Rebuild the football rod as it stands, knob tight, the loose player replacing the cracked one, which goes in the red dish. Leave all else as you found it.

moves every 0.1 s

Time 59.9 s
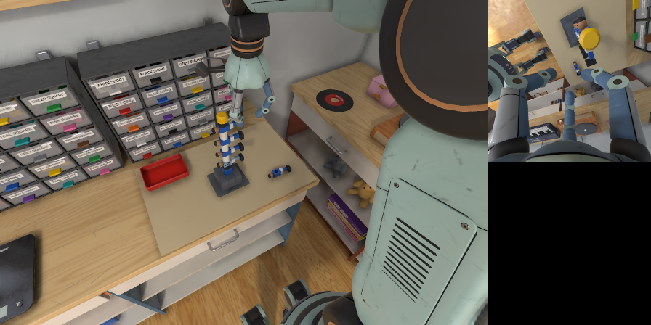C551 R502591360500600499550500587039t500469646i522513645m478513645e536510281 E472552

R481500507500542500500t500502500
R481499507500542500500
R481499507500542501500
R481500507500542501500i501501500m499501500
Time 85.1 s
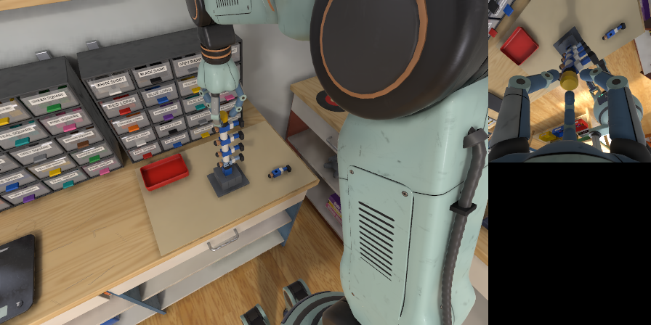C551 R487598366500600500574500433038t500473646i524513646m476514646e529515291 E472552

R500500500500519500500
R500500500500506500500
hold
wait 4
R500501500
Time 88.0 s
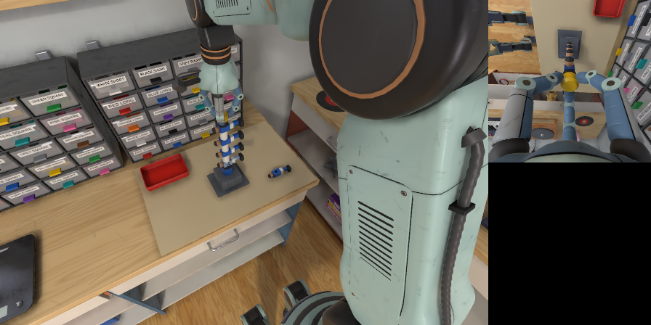C551 R487598366500600500486500599024t500481646i517510646m482510646e529515291 E472552

R500499500500446499500i487490492
R500499500500447500500
R500499500500447500500
R500499500501446500500
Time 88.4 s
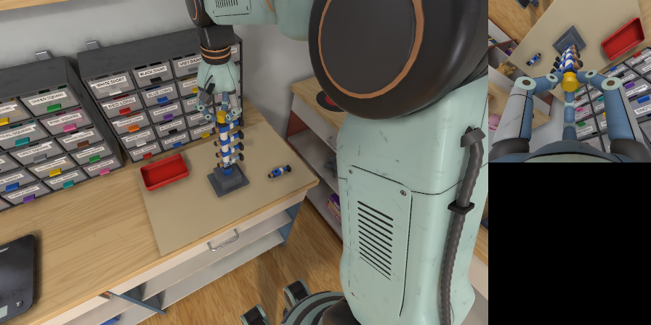C551 R487598366500600500418500557024t500481646i517510646m482510646e528515291 E472552

R500499500501446500500
R501499500500447499500
R500499500500446499500
R500499500500447499500
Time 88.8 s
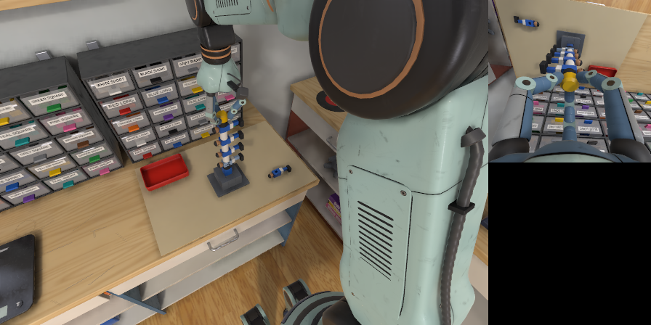C551 R487598366500600500402500480024t500481646i517510646m482510646e529515291 E472552

R500499499501446500500
R500499499501446500500
R500499500500446499500
R500499500500446499500
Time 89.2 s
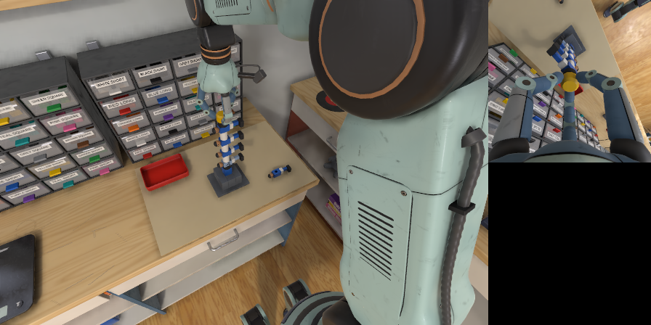C551 R487598366500600500448500415024t500481646i517510646m482510646e529515291 E472552

R500499500500446500500
R500499500500448500500
R500499500501456500500
R500499500501465500500
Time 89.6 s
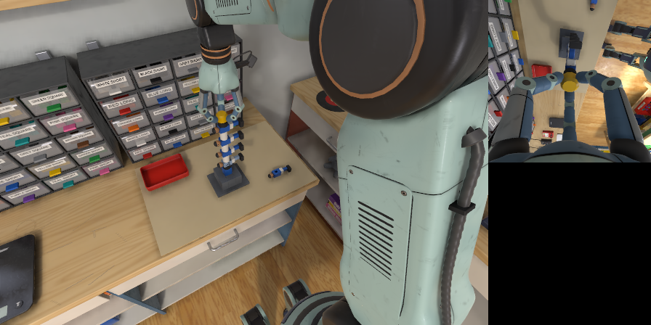C551 R487598366500600500517500401024t500480646i517510646m482510646e529515291 E472552

R500499499500480500500i487489492m517494492
hold
hold
hold
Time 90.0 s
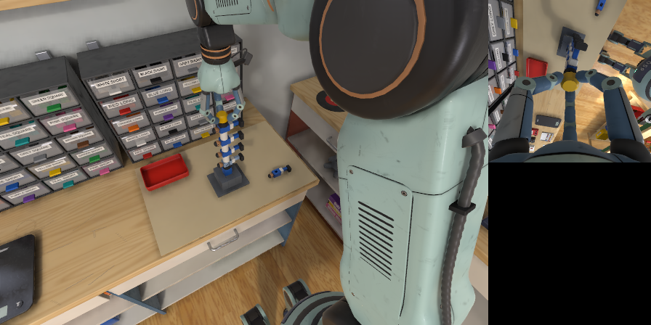C551 R487598366500600500528500404024t500480646i518509646m483511646e529515291 E472552

Ri485491492m515492492
hold
R501499500
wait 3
Rt500506498i492496497m507496497
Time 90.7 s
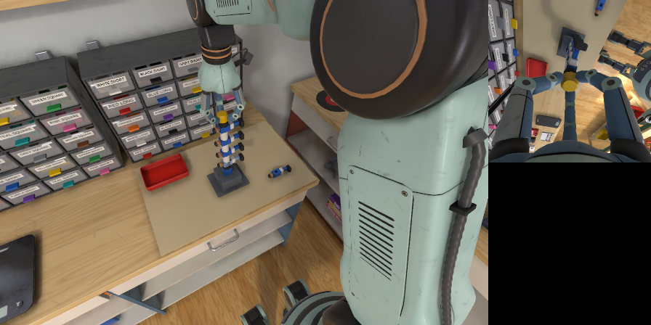C551 R487598366500600500528500404024t500480646i518509646m483511646e529515291 E472552

R500499500500503500500t500499500i499500500m501500500
R500499500500514500500t500498500i502501500m498501500
R500499500500528500500t500496500i503502500m497502500
R500499500500541500500t500495500i504503500m495503500
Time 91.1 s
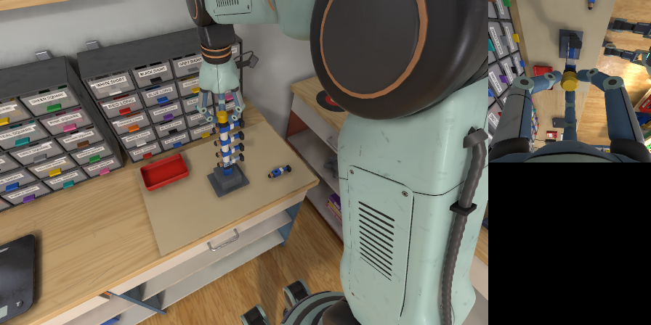C551 R487597366500600500498500400030t500477646i521510646m481512646e529515291 E472552

R500500500500549500500t500494500i504504500m494502500
R500500500500553500500t500497500m496501500
R500500500500554501500
R500500500500554501500
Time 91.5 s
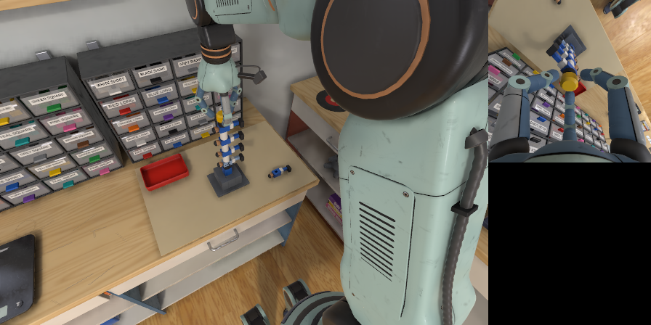C551 R487597366500600501427500432039t500473646i524514646m476514646e529515291 E472552

R500500500499554501500
R500500500499554500500
R500500500500553500500
R499500500500554501500
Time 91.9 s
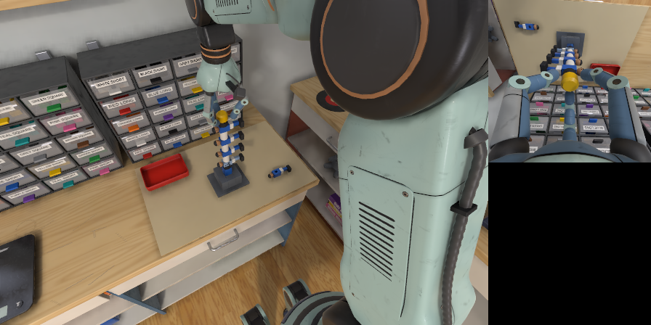C551 R487597366500600500400500508039t500473646i524514647m476514646e529515291 E472552

R500500500500554501500
R500500500499553500500
R500500500499553500500
R500500500500554501500
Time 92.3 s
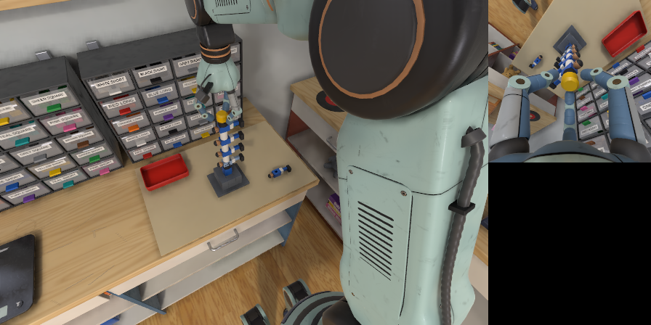C551 R487597366500600500438500578039t500473646i524514647m476514646e529515291 E472552

R500500500500554501500
R500500500500554500500
R500500500500553500500
R500500500500553501500
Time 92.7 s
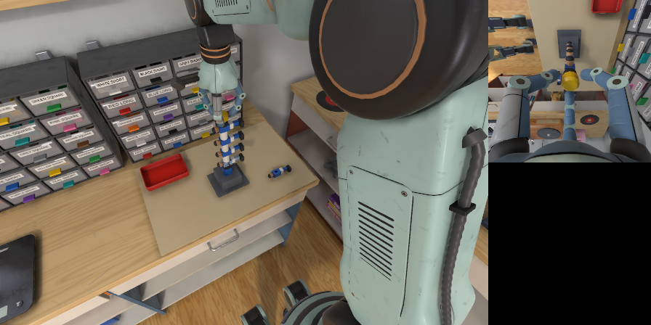C551 R487597366500600500515500599039t500473646i524514647m476514646e529515291 E472552

R500500500500554501500
R500500500500554501500
R500500500500553500500
R500500500500553500500
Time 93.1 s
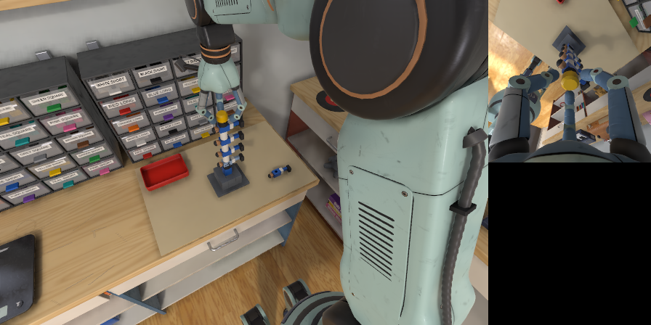C551 R487597366500600500582500557039t500473646i524514647m476514646e529515291 E472552

R500500500500554501500
R500500500500554501500
R500500500500555501500
R500500500500554500500
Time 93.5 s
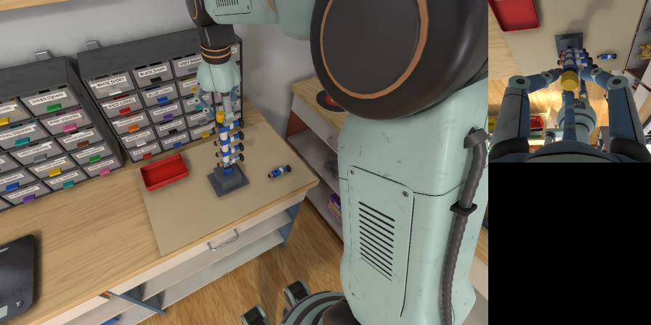C551 R487597366500600500598500478039t500473646i524514647m476514646e529515291 E472552

R500500500499552500500
R500500500500545501500
R500500500500534500500
R500500500500518500500
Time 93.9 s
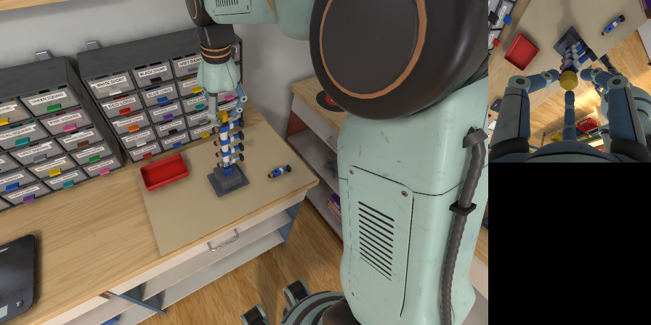C551 R487597366500600500568500427039t500473646i524514647m476514646e529515291 E472552

R500500500500506500500
hold
R500500500500500500500
Rt500504500i496498500m504498500
hold
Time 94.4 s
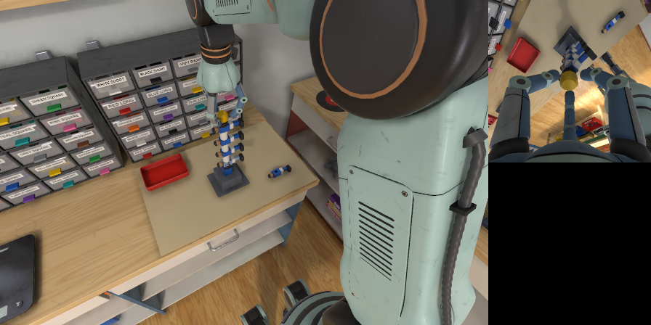C551 R487597366500600500566500425036t500475646i523513647m478513646e529515291 E472552

R500500500500499500500t500504500i496498500m504498500
R500500500500498500500t500504500i496498500m504498500
R500500500500495500500t500504500i496498500m504498500
R500500500500485500500t500504500i496498500m504498500
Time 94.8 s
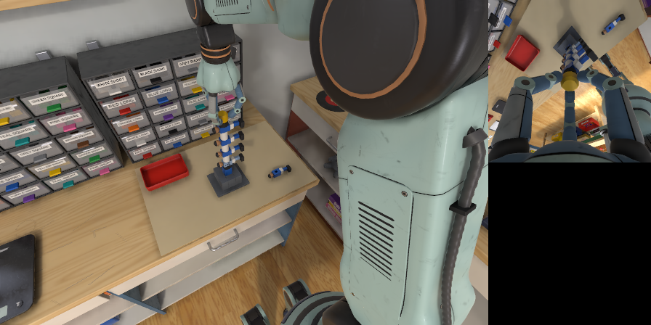C551 R487597366500600500571500430027t500479647i519511647m481511647e529515291 E472552

R500500500500472500500t500499500i498499500m500499500
R500500500500459500500t500504498i494496497m506496497
R500500500500451499500t500509496i489492494m513494494
R500500500500447499500t500514494i485490491m518492491
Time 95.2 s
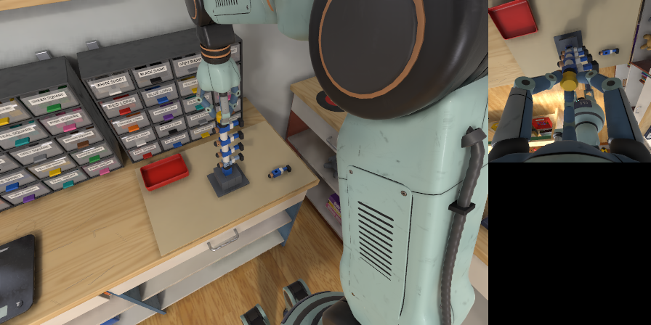C551 R487597366500600500599500487024t500479646i517511646m482509646e529515291 E472552

R500500500500446500500i486490492m517493492
R500500500500446500500m516492492
R500499500500446500500
R500499500500446500500m515492492
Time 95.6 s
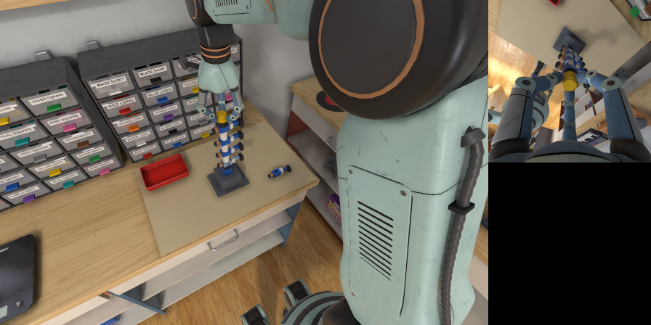C551 R487597366500600500578500563024t500480646i517510646m483510646e528515291 E472552

R500500500501446500500i486490492
R500499500501446500500
R500499500500446499500
R500500500500447499500
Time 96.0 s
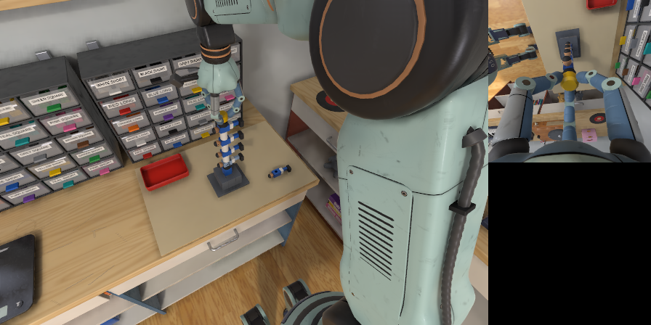C551 R487597366500600500507500600024t500480646i517510646m483510646e529515291 E472552

R500500500500446500500
R501499499500446500500
R500499500501446499500
R500500500501447499500
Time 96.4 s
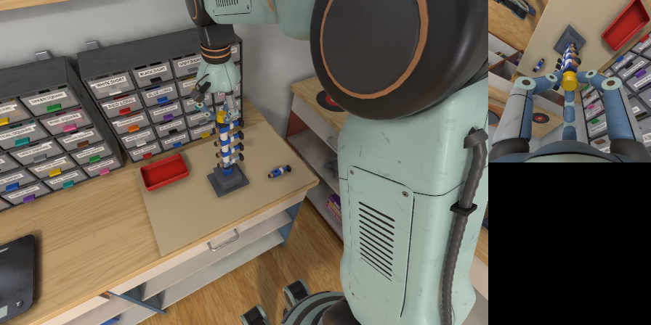C551 R487597366500600500432500573024t500480646i517510646m483510646e529515291 E472552

R500499500500446499500
R500499500500446499500
R500500500500446500500
R500499499500446500500
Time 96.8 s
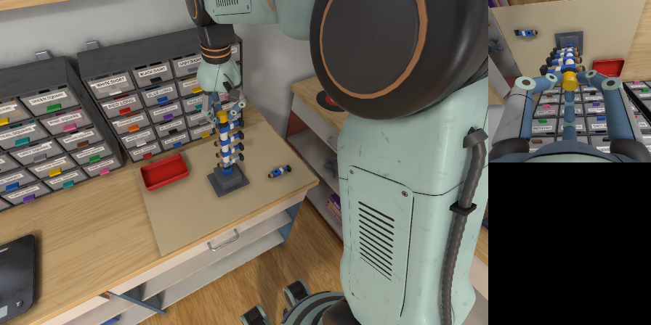C551 R487597366500600500400500501024t500480646i517510646m483510646e529515291 E472552

R500499500500446499500
R500500500500446499500
R500501500500446500500
R500500500500447500500
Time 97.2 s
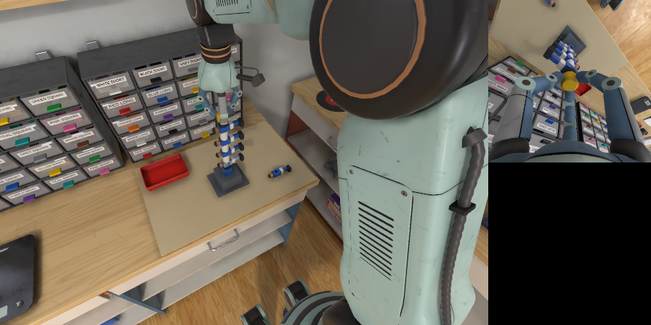C551 R487597366500600500432500427024t500480646i517510646m483510646e529515291 E472552

R500500500501446500500
R500500500501446500500
R500500500500448499500
R500500500500456499500
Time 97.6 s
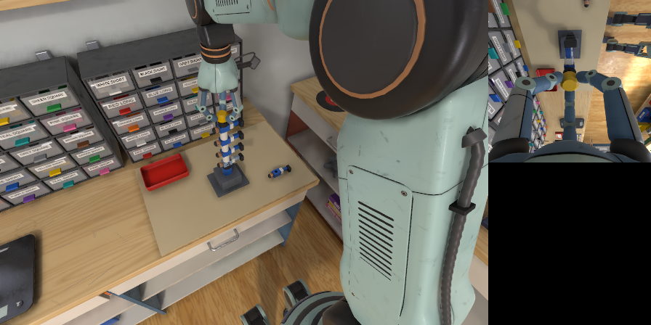C551 R487597366500600500504500400024t500480646i517510646m483510646e529515291 E472552

R500500500500466500500
R500499500500481500500
R500500500500494500500
Rt500511496i489491494m512493494
